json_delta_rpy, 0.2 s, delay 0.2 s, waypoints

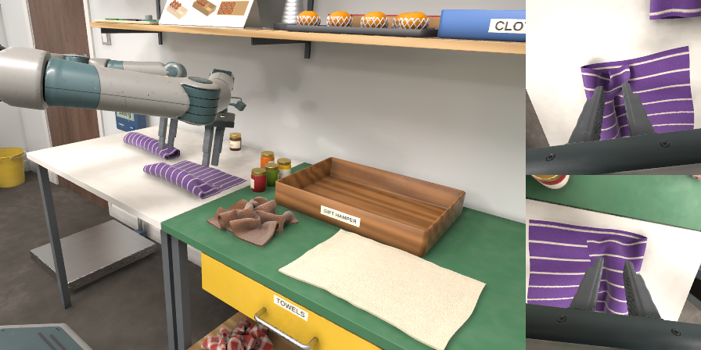R 656 -268 93, -23 -2 -97, -97 -2 23, 31. L 663 -30 97, -23 -1 -97, 97 -2 -23, 28. Base. Camera -195 -1180 529, 72 59 -36, 64 -77 3

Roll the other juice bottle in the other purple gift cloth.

{"right": {"position": {"x": -18.2, "y": 10.0, "z": 26.4}, "rotation": {"roll": -5.2, "pitch": -8.0, "yaw": 13.8}, "grip": 0.30}, "left": {"position": {"x": -22.0, "y": 13.6, "z": 33.3}, "rotation": {"roll": -3.2, "pitch": -4.2, "yaw": 0.6}}, "base": {"forward": -0.4, "left": -0.4, "turn_left": 0.0}}
